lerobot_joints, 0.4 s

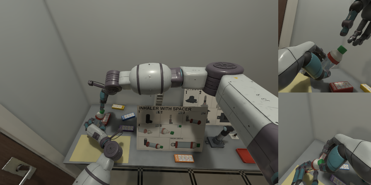R joints 95 20 -96 103 57 -61 95, 620 208 239, -22 36 -91, 97 13 -19, 50, tips 21 23 153, 34 92 154, 9 95 154. L joints 4 19 -28 115 109 80 -57, 572 269 106, 83 28 -49, -4 -84 -53, 40, tips 25 -25 153, 34 -86 154, 10 -85 155. Torso joints 549. Base. Camera 138 -4 736, 76 -3 -65, -5 -100 0
{"right_j1.pos": 94.9, "right_j2.pos": 19.7, "right_j3.pos": -95.6, "right_j4.pos": 103.5, "right_j5.pos": 56.9, "right_j6.pos": -60.8, "right_j7.pos": 94.7, "right_grip.pos": 42, "right_thumb_x.pos": 21.3, "right_thumb_y.pos": 23.4, "right_thumb_z.pos": 152.7, "right_index_x.pos": 33.8, "right_index_y.pos": 92.3, "right_index_z.pos": 154.2, "right_middle_x.pos": 9.0, "right_middle_y.pos": 94.7, "right_middle_z.pos": 154.2, "left_j1.pos": 4.4, "left_j2.pos": 19.0, "left_j3.pos": -27.6, "left_j4.pos": 114.8, "left_j5.pos": 109.4, "left_j6.pos": 80.5, "left_j7.pos": -56.6, "left_grip.pos": 33, "left_thumb_x.pos": 24.6, "left_thumb_y.pos": -25.3, "left_thumb_z.pos": 153.3, "left_index_x.pos": 34.2, "left_index_y.pos": -85.9, "left_index_z.pos": 154.4, "left_middle_x.pos": 9.6, "left_middle_y.pos": -84.9, "left_middle_z.pos": 154.8, "t1.pos": 549.5, "forward.pos": 0.0, "left.pos": 0.0, "turn_left.pos": 0.0}

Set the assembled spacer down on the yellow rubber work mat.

{"right_j1.pos": 95.8, "right_j2.pos": 20.2, "right_j3.pos": -95.3, "right_j4.pos": 102.8, "right_j5.pos": 58.6, "right_j6.pos": -60.5, "right_j7.pos": 93.2, "right_grip.pos": 42, "right_thumb_x.pos": 21.4, "right_thumb_y.pos": 22.8, "right_thumb_z.pos": 152.8, "right_index_x.pos": 33.8, "right_index_y.pos": 92.6, "right_index_z.pos": 154.2, "right_middle_x.pos": 9.0, "right_middle_y.pos": 93.9, "right_middle_z.pos": 154.1, "left_j1.pos": 3.7, "left_j2.pos": 20.7, "left_j3.pos": -27.7, "left_j4.pos": 120.7, "left_j5.pos": 118.3, "left_j6.pos": 81.6, "left_j7.pos": -74.4, "left_grip.pos": 21, "left_thumb_x.pos": 26.7, "left_thumb_y.pos": -64.2, "left_thumb_z.pos": 141.3, "left_index_x.pos": 31.6, "left_index_y.pos": -66.6, "left_index_z.pos": 149.5, "left_middle_x.pos": 8.4, "left_middle_y.pos": -67.4, "left_middle_z.pos": 148.4, "t1.pos": 549.6, "forward.pos": 0.0, "left.pos": 0.0, "turn_left.pos": 0.0}
